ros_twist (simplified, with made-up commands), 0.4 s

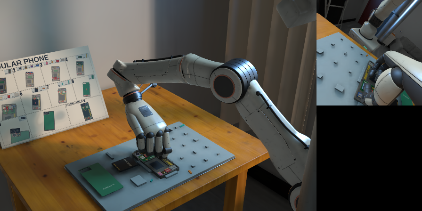R 509 260 773, -6 -1 -100, -97 -24 6, 10, tips 25 44 154, 25 89 156, 9 61 105, -14 57 93, -30 55 85. Camera -494 671 1511, 82 -35 -45, -39 -92 0

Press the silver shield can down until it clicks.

twist: {linear: {x: 0.000, y: -0.001, z: -0.025}, angular: {x: 0.00, y: 0.00, z: 0.00}}
gripper: {position: 0.010}
thumb: {thumb_x: 0.000, thumb_y: 0.000, thumb_z: 0.000}
index: {index_x: 0.000, index_y: 0.000, index_z: 0.000}
middle: {middle_x: 0.000, middle_y: 0.000, middle_z: 0.000}
ring: {ring_x: 0.000, ring_y: 0.000, ring_z: 0.000}
little: {little_x: 0.000, little_y: 0.000, little_z: 0.000}
